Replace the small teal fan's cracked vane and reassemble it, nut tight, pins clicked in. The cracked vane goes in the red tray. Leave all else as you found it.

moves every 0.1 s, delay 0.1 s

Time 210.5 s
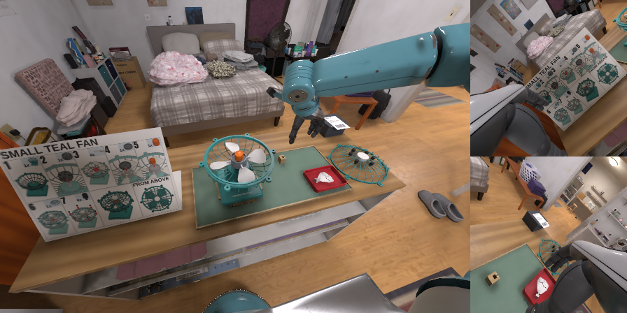C546 R558583355500600500586500551073t515503624i524591626m506590625e591512306 L383558255500600500526500403096t515512623i521394624m504394625e375567190 E486546

R565522514500483500500e555543467
R565522514500484500500e546537464
R565523515501484500500e536528462
R564523515501483500500e528523465
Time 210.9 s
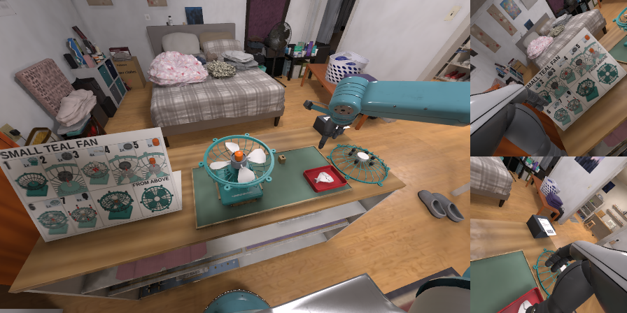C546 R585592361500600500571501571073t515503624i524591626m506590625e615529292 L383558255500600500526500403096t515512623i521394624m504394625e375567190 E486546

R564523515500483500500e521520468
R565523515500483500500
R565522515501483500500
R564523515501484500500
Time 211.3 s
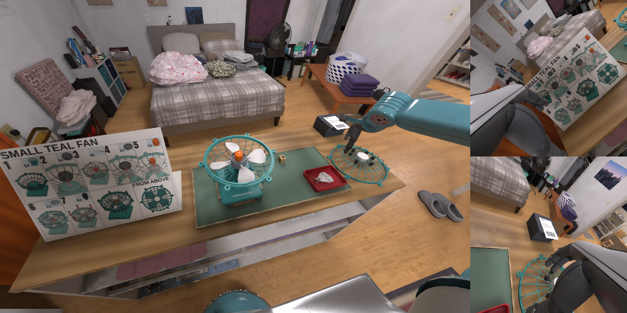C546 R612602367500600499551501586073t515503624i524591626m506590625e624537280 L383558255500600500526500403096t515512623i521394624m504394625e375567190 E486546

R559521514501485500500
R551518513501487501500
R539516511501490501500
R527517508501493500500
